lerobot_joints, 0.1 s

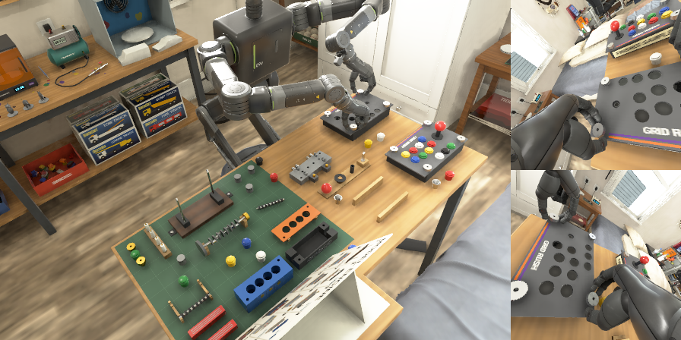R joints 100 24 -94 87 95 -51 -6, 542 23 865, 0 -1 -100, 39 92 -1, 29, tips 15 25 124, 23 68 125, 6 68 125, -10 41 66, -21 39 60. L joints 111 52 -106 137 58 -97 118, 416 217 864, 1 -1 -100, -84 -54 0, 29, tips 15 -25 125, 24 -69 125, 6 -69 125, -10 -40 66, -21 -39 60. Torso joints 195. Base. Camera 1192 -866 1735, -59 40 -70, 63 77 -10
{"right_j1.pos": 100.1, "right_j2.pos": 24.2, "right_j3.pos": -93.7, "right_j4.pos": 87.3, "right_j5.pos": 94.8, "right_j6.pos": -50.6, "right_j7.pos": -5.5, "right_grip.pos": 30, "right_thumb_x.pos": 14.9, "right_thumb_y.pos": 24.8, "right_thumb_z.pos": 124.3, "right_index_x.pos": 23.4, "right_index_y.pos": 68.4, "right_index_z.pos": 125.0, "right_middle_x.pos": 6.0, "right_middle_y.pos": 68.4, "right_middle_z.pos": 125.5, "right_ring_x.pos": -10.0, "right_ring_y.pos": 40.5, "right_ring_z.pos": 65.7, "right_little_x.pos": -21.5, "right_little_y.pos": 38.8, "right_little_z.pos": 59.7, "left_j1.pos": 111.2, "left_j2.pos": 51.7, "left_j3.pos": -106.1, "left_j4.pos": 137.0, "left_j5.pos": 57.8, "left_j6.pos": -97.2, "left_j7.pos": 117.7, "left_grip.pos": 30, "left_thumb_x.pos": 15.4, "left_thumb_y.pos": -24.8, "left_thumb_z.pos": 124.6, "left_index_x.pos": 23.6, "left_index_y.pos": -68.9, "left_index_z.pos": 125.4, "left_middle_x.pos": 6.0, "left_middle_y.pos": -69.3, "left_middle_z.pos": 125.1, "left_ring_x.pos": -9.8, "left_ring_y.pos": -40.4, "left_ring_z.pos": 65.8, "left_little_x.pos": -21.4, "left_little_y.pos": -38.7, "left_little_z.pos": 59.8, "t1.pos": 195.0, "forward.pos": 0.0, "left.pos": 0.0, "turn_left.pos": 0.0}

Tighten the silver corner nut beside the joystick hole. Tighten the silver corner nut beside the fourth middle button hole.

{"right_j1.pos": 92.9, "right_j2.pos": 19.9, "right_j3.pos": -81.9, "right_j4.pos": 75.6, "right_j5.pos": 105.4, "right_j6.pos": -65.0, "right_j7.pos": -39.2, "right_grip.pos": 30, "right_thumb_x.pos": 14.2, "right_thumb_y.pos": 24.7, "right_thumb_z.pos": 124.3, "right_index_x.pos": 23.4, "right_index_y.pos": 68.4, "right_index_z.pos": 124.9, "right_middle_x.pos": 6.0, "right_middle_y.pos": 68.3, "right_middle_z.pos": 125.5, "right_ring_x.pos": -10.1, "right_ring_y.pos": 40.6, "right_ring_z.pos": 65.5, "right_little_x.pos": -21.2, "right_little_y.pos": 38.8, "right_little_z.pos": 59.7, "left_j1.pos": 114.0, "left_j2.pos": 42.6, "left_j3.pos": -108.6, "left_j4.pos": 130.2, "left_j5.pos": 70.4, "left_j6.pos": -105.6, "left_j7.pos": 140.2, "left_grip.pos": 31, "left_thumb_x.pos": 15.6, "left_thumb_y.pos": -24.7, "left_thumb_z.pos": 124.6, "left_index_x.pos": 23.5, "left_index_y.pos": -68.9, "left_index_z.pos": 125.4, "left_middle_x.pos": 6.0, "left_middle_y.pos": -69.3, "left_middle_z.pos": 125.1, "left_ring_x.pos": -9.8, "left_ring_y.pos": -40.5, "left_ring_z.pos": 64.9, "left_little_x.pos": -21.1, "left_little_y.pos": -38.6, "left_little_z.pos": 59.9, "t1.pos": 193.6, "forward.pos": 0.0, "left.pos": 0.0, "turn_left.pos": 0.0}
